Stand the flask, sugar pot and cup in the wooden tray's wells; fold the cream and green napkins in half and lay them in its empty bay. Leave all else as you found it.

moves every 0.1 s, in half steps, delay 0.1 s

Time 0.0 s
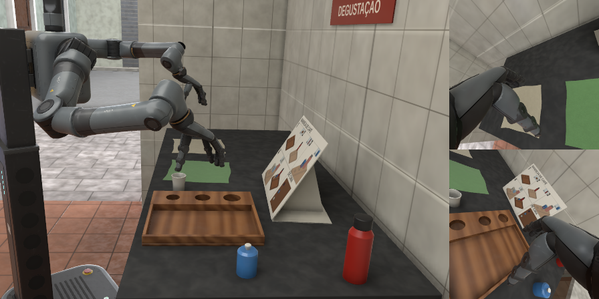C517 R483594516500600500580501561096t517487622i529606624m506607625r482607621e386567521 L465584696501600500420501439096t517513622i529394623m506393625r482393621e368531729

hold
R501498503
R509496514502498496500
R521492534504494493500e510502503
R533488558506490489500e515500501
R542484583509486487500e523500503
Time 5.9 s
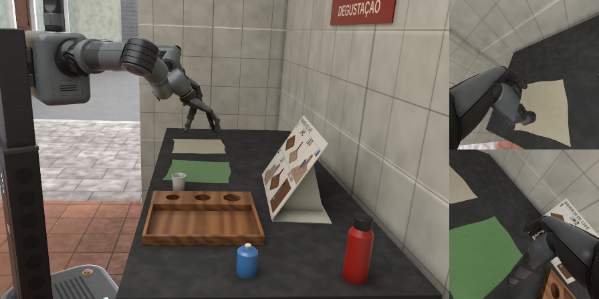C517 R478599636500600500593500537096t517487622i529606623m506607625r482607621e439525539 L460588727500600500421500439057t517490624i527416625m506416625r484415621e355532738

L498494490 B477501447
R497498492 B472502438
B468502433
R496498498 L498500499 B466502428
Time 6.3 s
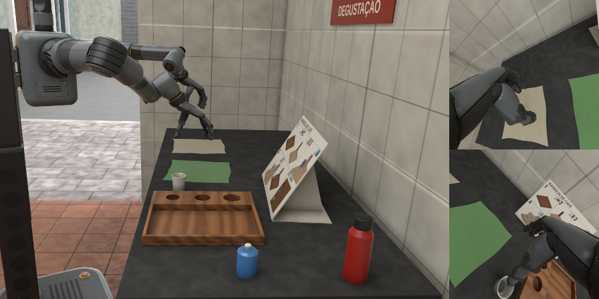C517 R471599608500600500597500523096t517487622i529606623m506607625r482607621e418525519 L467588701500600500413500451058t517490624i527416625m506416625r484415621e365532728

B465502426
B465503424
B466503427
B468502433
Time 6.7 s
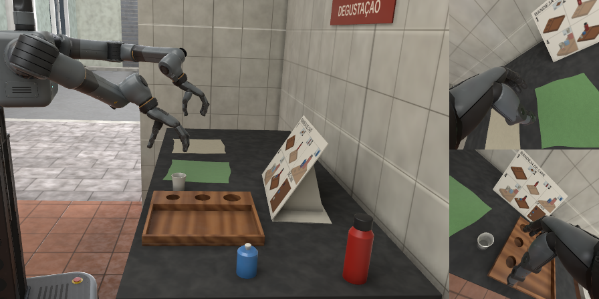C517 R452598570500600500600500501096t517487622i529606623m506607625r482607621e380524495 L469588661500600500404500472058t517490624i527416625m506416625r484415621e376532711

B472502443
L501500507 B477501452
R503500506 B482501462
B488501475
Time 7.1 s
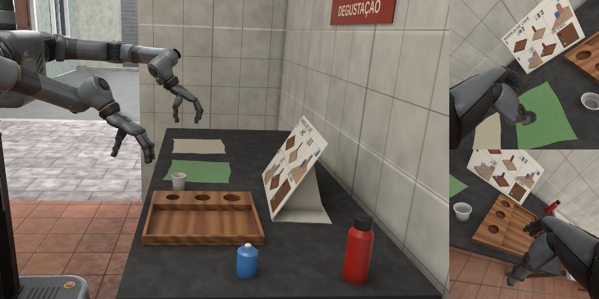C517 R430598543500600500598500483096t517487622i529606623m506607625r482607621e346524482 L464587629501600500401501490058t517490624i527416625m506416625r484415621e381532695

L503504504 B494501487
R504502505 B501500494
L503502506 B509500492
B518500482
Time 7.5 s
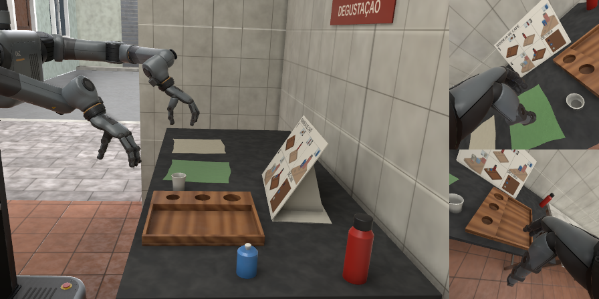C517 R424598537500600500598500478096t517487622i529606623m506607625r482607621e338525480 L461588621501600500400501495058t517490624i527416625m506416625r484415621e382532691

B526500472
R503502495 L504504493 B533499462
B540499455
R500502496 B547498450
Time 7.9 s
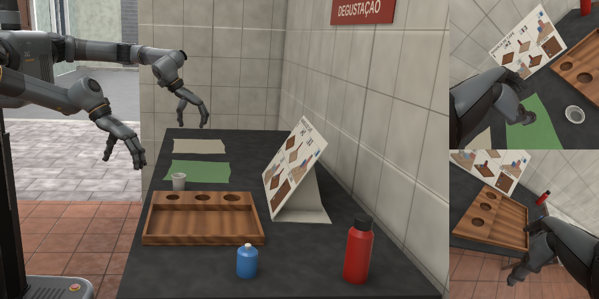C517 R430598529500600500596500472096t517487622i529606623m506607625r482607621e340525478 L473588611501600500400501501058t517490624i527416625m506416625r484415621e398532685

L504500497 B553497446
R503502499 B558497440
B561496438
B565496434
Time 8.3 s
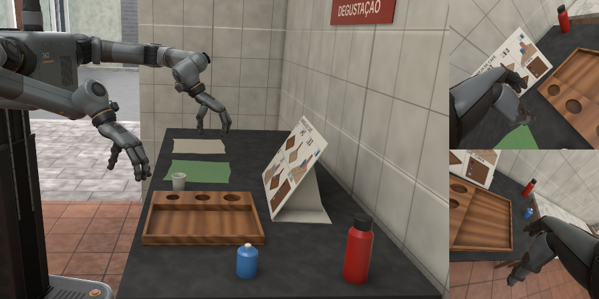C517 R438598508500600500590500457096t517487622i529606623m506607625r482607621e341525472 L494588582501600500401501517058t517490624i527416625m506416625r484415621e432532667

B567495432
R499500497 B568495432
B567495433
B567495435
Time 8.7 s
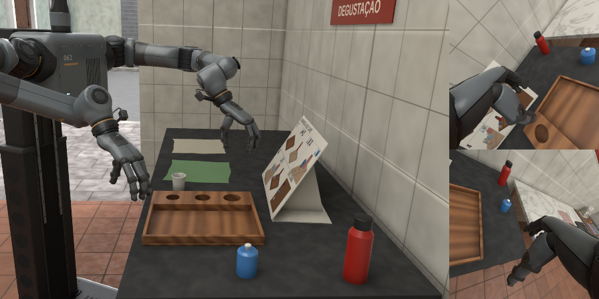C517 R445599479500600500579500439096t517487622i529606623m506607625r482607621e342525464 L514588540500600500407500537058t517490624i527416625m506416625r484415621e471532637

B565495437
L498500499 B562496441
B558496445
B553497449
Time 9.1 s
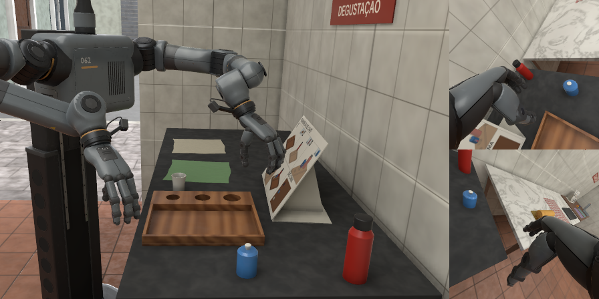C517 R446599451500600500566500425096t517487622i529606623m506607625r482607621e342525456 L525588497500600500416500554058t517490624i527416625m506416625r484415621e502532600

B547497454
B541498462
R498498504 L498496504 B534498469
B526499477
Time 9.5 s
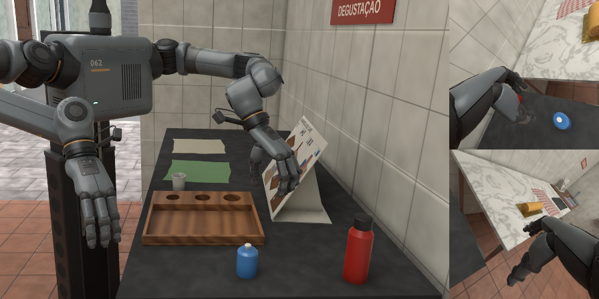C517 R443599430500600500554500416096t517487622i529606623m506607625r482607621e341525450 L528588464500600500425500566058t517490624i527416625m506416625r484415621e520532570

B518499484
R500496504 L498496508 B510499491
hold
hold
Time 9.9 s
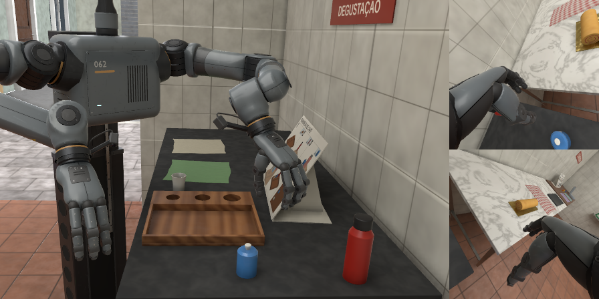C517 R442599422500600500550500413096t517487622i529606623m506607625r482607621e341525447 L529588451500600500428500570058t517490624i527416625m506416625r484415621e526532558

hold
L500500500
hold
hold
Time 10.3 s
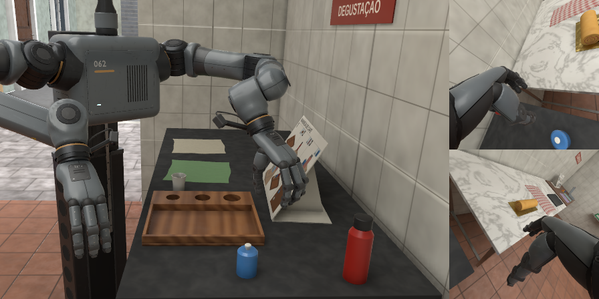C517 R442598422500600500550500413096t517487622i529606623m506607625r482607621e341525447 L529588452501600500428501570058t517490624i527416625m506416625r484415621e526532558

hold
hold
hold
hold
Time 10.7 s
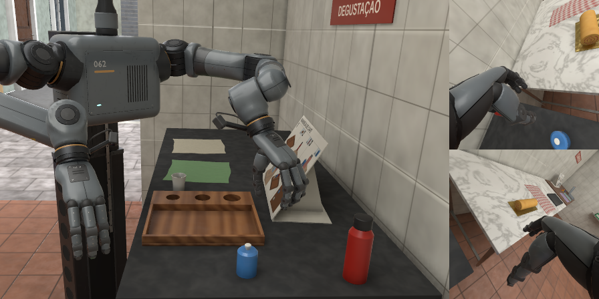C517 R442598422500600500550500413096t517487622i529606623m506607625r482607621e341525447 L529588452501600500429501570058t517490624i527416625m506416625r484415621e526532558

L528500510
L558498524500498500500
L583490535500496500500
L596482541500496500500
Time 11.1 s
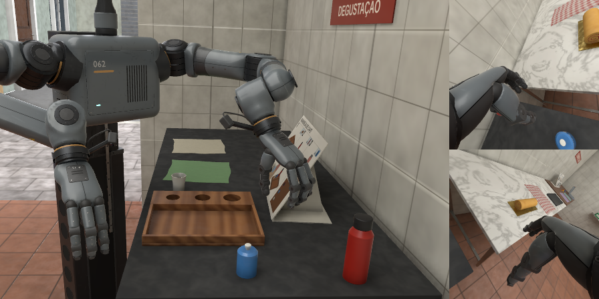C517 R441599422500600500550500413096t517487622i529606623m506607625r482607621e341525447 L535588454501600500428501570058t517490624i527416625m506416625r484415621e527532560

L600478541500496500500
L598478540500496500500
L598482540500496500500
L602490542500496500500
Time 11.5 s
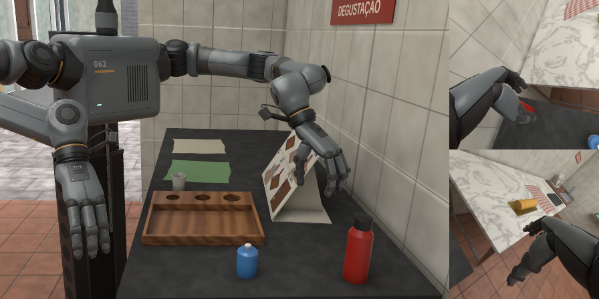C517 R442598422500600500550500413096t517487622i529606623m506607625r482607621e341525447 L556583462500600500426500567058t517490624i527416625m506416625r484415621e530530568

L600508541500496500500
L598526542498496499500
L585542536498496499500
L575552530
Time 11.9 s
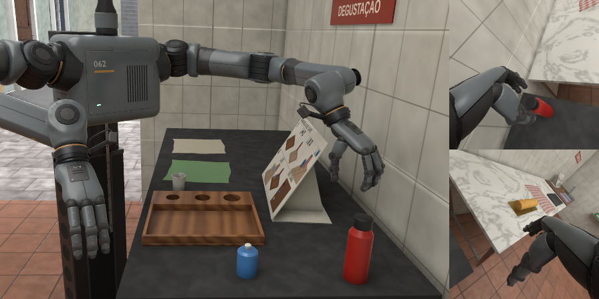C517 R442598422500600500550500413096t517487622i529606623m506607625r482607621e341525447 L580586471500600500424500565058t517490624i527416625m506416625r484415621e530533571

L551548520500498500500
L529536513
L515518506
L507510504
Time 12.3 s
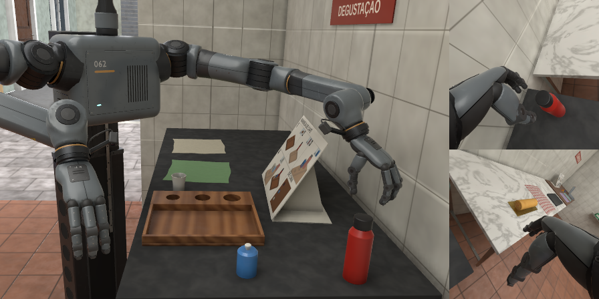C517 R442598422500600500550500413096t517487622i529606623m506607625r482607621e341525447 L590594475500600500423500564058t517490624i527416625m506416625r484415621e529537569

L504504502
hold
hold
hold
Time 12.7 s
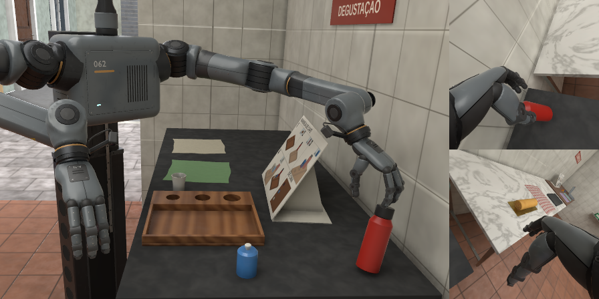C517 R441598422500600500550500413096t517487622i529606623m506607625r482607621e341525447 L591596475500600500423500564058t517490624i527416625m506416625r484415621e529538568

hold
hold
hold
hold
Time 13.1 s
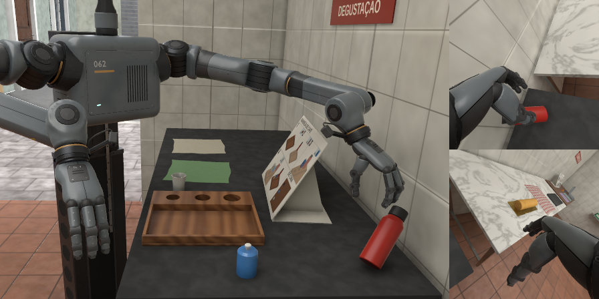C517 R441598422500600500550500413096t517487622i529606623m506607625r482607621e341525447 L591596475500600500423500564058t517490624i527416625m506416625r484415621e529538568

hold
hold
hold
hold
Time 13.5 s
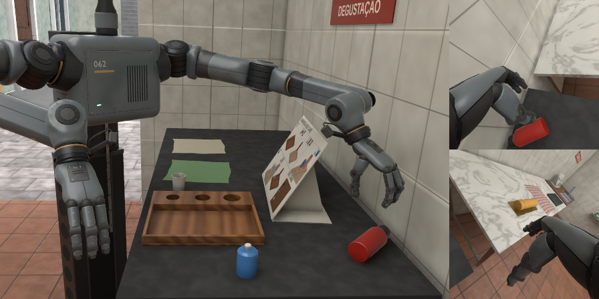C517 R442598422500600500550500413096t517487622i529606623m506607625r482607621e341525447 L591596475500600500423500564058t517490624i527416625m506416625r484415621e529538568

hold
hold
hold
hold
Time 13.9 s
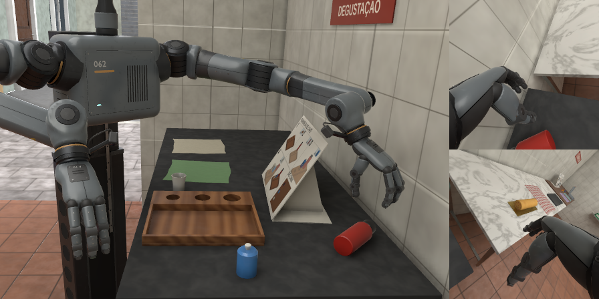C517 R442598422500600500550500413096t517487622i529606623m506607625r482607621e341525447 L591596475500600500423500564058t517490624i527416625m506416625r484415621e529538568

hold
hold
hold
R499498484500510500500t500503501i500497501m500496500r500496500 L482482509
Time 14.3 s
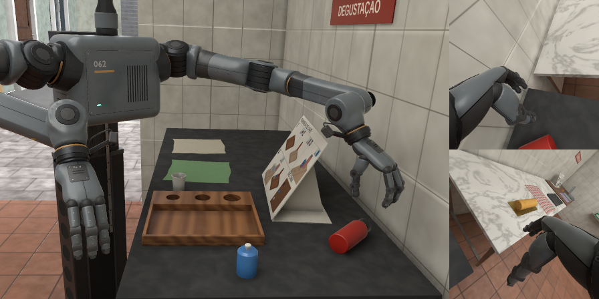C517 R442598422500600500550500413096t517487622i529606623m506607625r482607621e341525447 L591596475500600500423500564058t517490624i527416625m506416625r484415621e529538568

R500496466500520500500t500504501i500496501m500495500r500495500 L462464516
R496492455500528500500t500504501m500495500r500495500 L447446524
R491492452500532500500t500503501i499494500m500495500r500495500 L438438528
R486492454500536500500t500505500m500495500r500495500 L432432530
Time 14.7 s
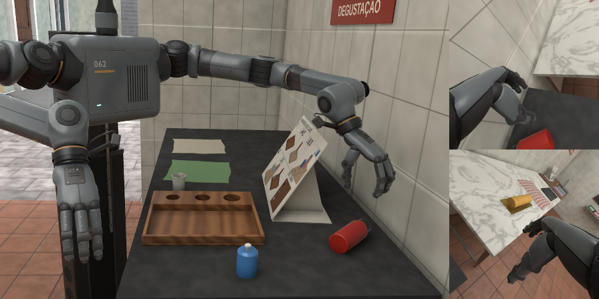C517 R441598416500600500538500408095t517491623i529602625m506603625r482602621e343527446 L584589478500600499423501564058t517490624i527416625m506416625r484415621e531534576

R480492460498536499500t500506501i500498500m500499500 L430430531
R476492469497536501500t500513501i500496501m500498500 L431430529
R470492475499536502500t500501500i500498500 L431432529
R464492483500534500500t500505501i500495501m500497500 L432432530
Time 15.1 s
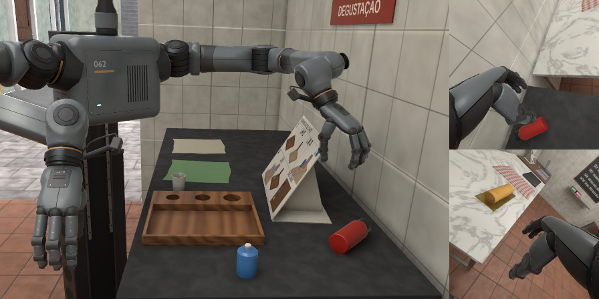C517 R437596407500600500512500401084t517498624i528598625m506599625r483597621e345528445 L570574485501600499423501564058t517490624i527416625m506416625r484415621e532525589

R458492489500536500500t500495499i500501499m500499500 L435432529
R451492499499536502500i500502500 L445444523
R450492505499534502500 L459460517
R455494508499528502500 L479478509
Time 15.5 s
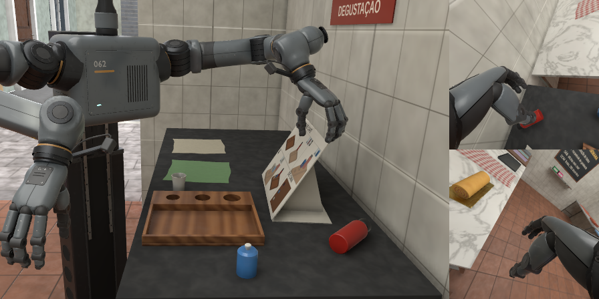C517 R428594405500600500485500401082t517498624i528596625m506597625r483597621e343526446 L556561492501600499423501564058t517490624i527416625m506416625r484415621e530518597

R464496508500522500500 L494492503
R481498506 L500500500
hold
R500500500501500503500
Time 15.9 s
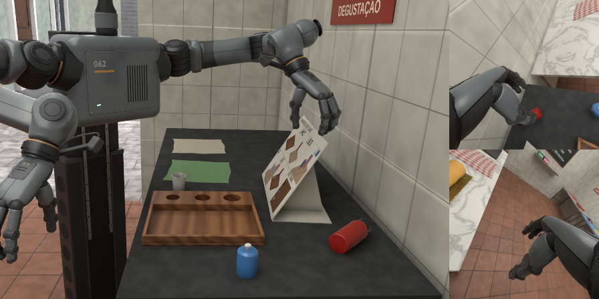C517 R420593406501600500469500405084t517496623i528597625m506597625r483597621e340523448 L554558493500600500423500564058t517490624i527416625m506416625r484415621e530517598

hold
R500500500500500500500
hold
B500500501
B501500505
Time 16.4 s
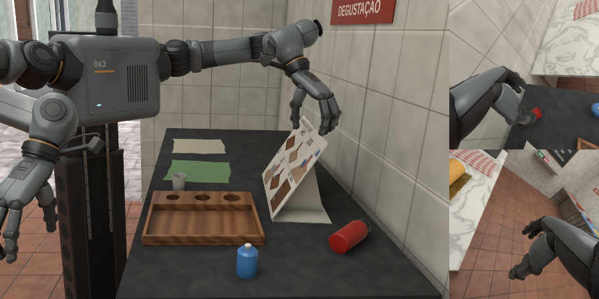C517 R420593406500600500469500405084t517496623i528597625m506597625r483597621e341523448 L554558493500600500423500564058t517490624i527416625m506416625r484415621e530517598

B502500513
B504500524
R504500500 L504500502500498500500 B505500535
B507500544
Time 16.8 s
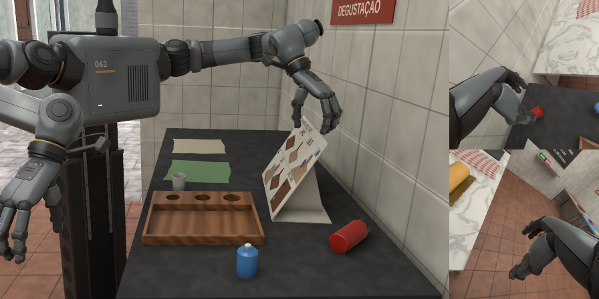C517 R425593406500600500472500404084t517496623i528597625m506597625r483597621e345523445 L556558497500600500421500562058t517490624i527416625m506416625r484415621e529517601

L503500504 B509501552
L501500503 B511501560
R502500501 B512501568
L501502503 B513501574
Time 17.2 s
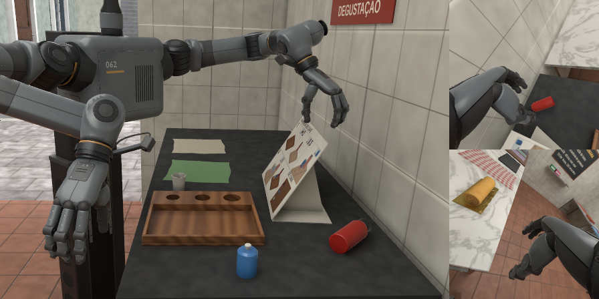C517 R449593408500600500485500401084t517496623i528597625m506597625r483597621e364523436 L566558516500600500413500550058t517490624i527416625m506416625r484415621e525517616

B514501580
R503498504 B515501584
L501498503 B516502587
B516502589
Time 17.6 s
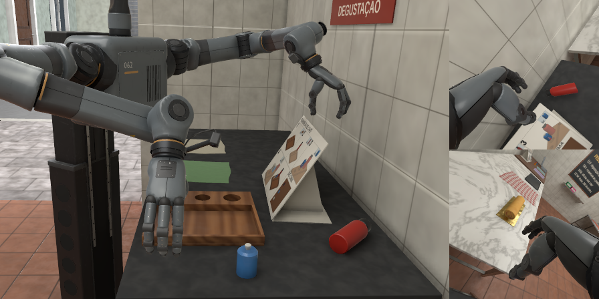C517 R491593420500600500509500400084t517496623i528597625m506597625r483597621e406524425 L578559553500600500404500527058t517490624i527416625m506416625r484415621e512517642

R500500500 B516502590
L499500502 B516502588
B516502585
B515502582
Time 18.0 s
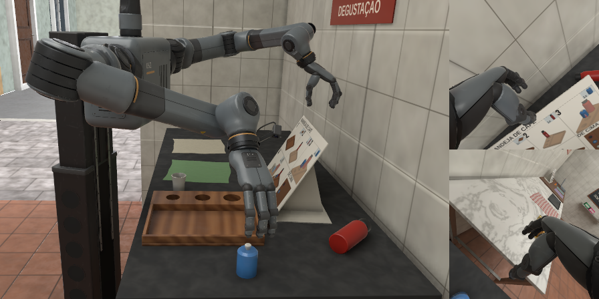C517 R525594438500600500531500405084t517496623i528597625m506597625r483597621e436524424 L580558588500600500400500505058t517490624i527416625m506416625r484415621e499517658

B514502578
B513501572
B512501564
R496500498 L499498497 B511501557
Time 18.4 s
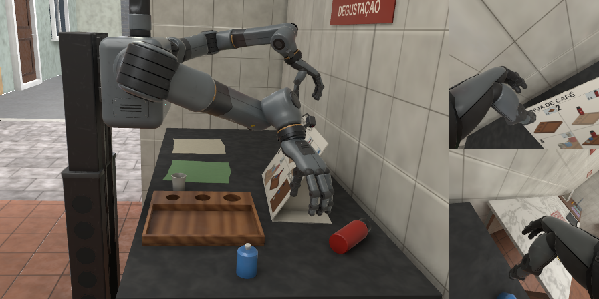C517 R554593465500600500552500414084t517496623i528597625m506597625r483597621e471524431 L575559623500600500402500483058t517490624i527416625m506416625r484415621e479517673

B510501550
R499500497 B508501541
L501500498 B506501531
B504501521
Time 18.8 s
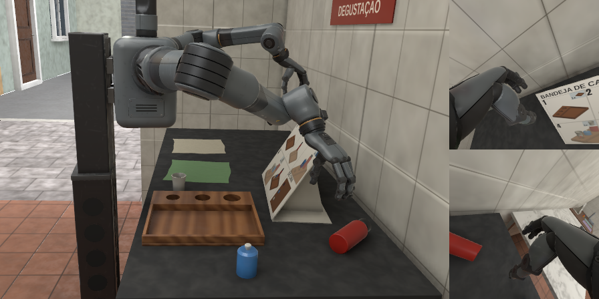C517 R570594486500600500564500423084t517496623i528597625m506597625r483597621e493523440 L567558645500600500405500468058t517490624i527416625m506416625r484415621e465517680

R497498496 B503501512
L500498496 B498501506
R497500496 B486500513
B471500527
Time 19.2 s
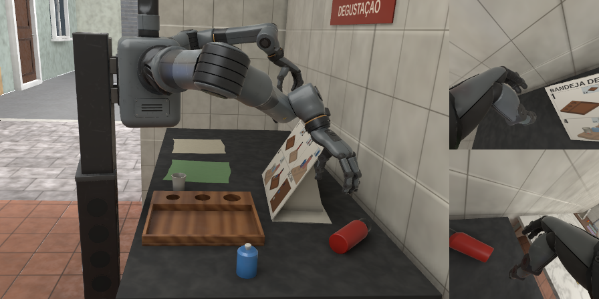C517 R574593493500600500568500426084t517496623i528597625m506597625r483597621e499523443 L564559652500600500407500463058t517490624i527416625m506416625r484415621e460517682

R491494500 L487494500 B460499540
B458499541
R492494503 B466499534
B483500516
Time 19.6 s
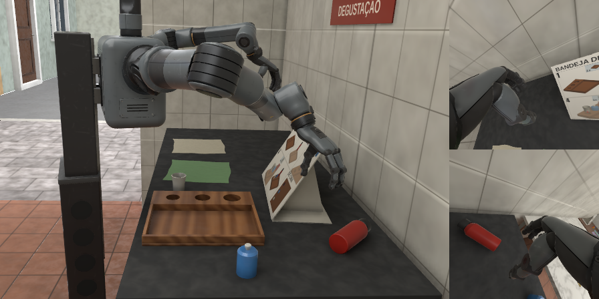C517 R565593503500600500575500434084t517496623i528597625m506597625r483597621e495523446 L538558660500600500411500454058t517490624i527416625m506416625r484415621e433517680

R514510499 L521508500
hold
hold
hold
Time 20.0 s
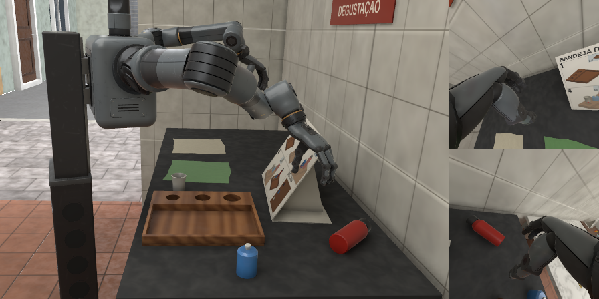C517 R563594505500600500577500436084t517496623i528597625m506597625r483597621e494523447 L533559661500600500412500452058t517490624i527416625m506416625r484415621e425517678

hold
R494496499
L503502499
hold
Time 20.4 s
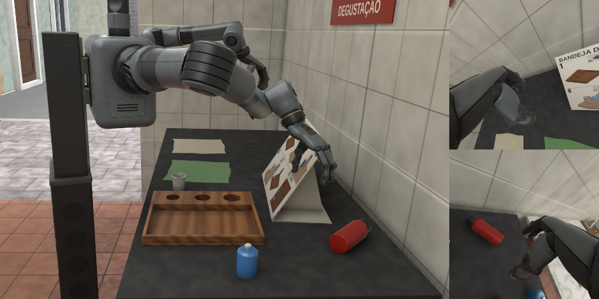C517 R561593505500600500577500436084t517496623i528597625m506597625r483597621e494523447 L531558661501600500412501452058t517490624i527416625m506416625r484415621e425517678

hold
R523512499506500505500t500501500i500499500m500499500r500499500
R550526499510502512500
R580542499514502516500
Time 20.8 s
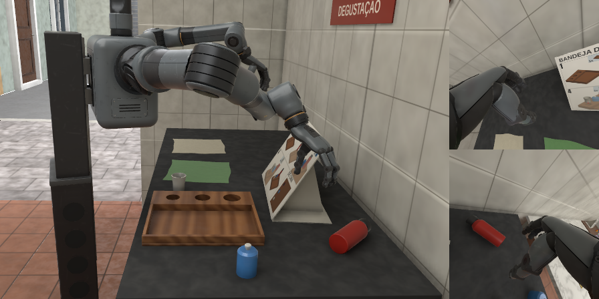C517 R564595505498600502577502436084t517496623i528597625m506597625r483597621e495524447 L532559661500600500412500452058t517490624i527416625m506416625r484415621e425517678

R597552497517502520500
R601556497518502521500
R599552500519504519500
R597552501519504519500
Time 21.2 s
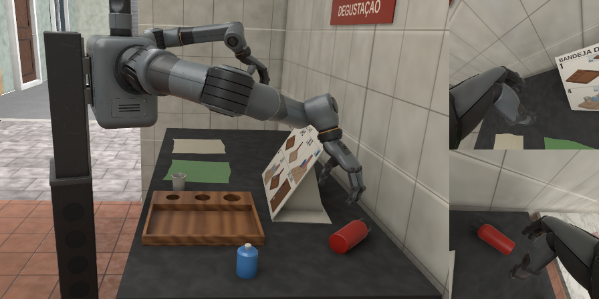C517 R583605505484598514574521436082t517497623i528596625m506596625r483596621e504535454 L532559661500600500412500452058t517490624i527416625m506416625r484415621e425517678

R588556504516502517500
R570562517511502513500
R549564531508502506500
R527552530
